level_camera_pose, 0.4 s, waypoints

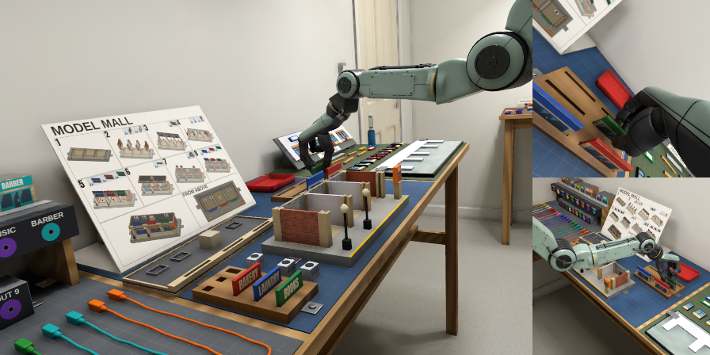R 131 224 1117, 11 97 24, -84 -4 55, 13, tips 19 40 149, 31 72 150, 8 72 150, -13 48 80. Base. Camera 281, -2 21 98, 99 10 0
R533556529511597524416496555013t500500500i500500500m500500500r500500500 B500500500

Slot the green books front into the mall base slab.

R533556529510596524416495555002t500505500i500494500m500495500
